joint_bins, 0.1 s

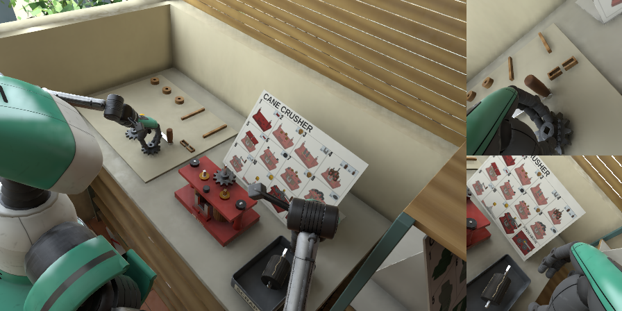R joints 127 97 -84 120 94 -83 15, 430 -376 258, -1 0 -100, 98 18 -1, 44, tips 15 17 124, 23 76 126, 6 77 126, -10 40 66, -21 39 59. L joints 110 75 -109 119 57 -55 55, 524 270 38, -2 -1 -100, -100 2 2, 18, tips 15 -31 124, 24 -64 125, 6 -64 124, -9 -41 57, -21 -41 51. Torso joints 180. Base. Camera 9 -489 846, 59 44 -68, 66 -74 9

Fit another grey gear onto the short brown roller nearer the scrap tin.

128 128 128 128 128 128 128 118 128 128 128 128 128 128 128 128 128 128 128 128 128 128 128 130 128 130 128 132 125 125 8 128 128 128 128 128 128 128 128 128 128 128 128 128 128 128 128 128 128 128
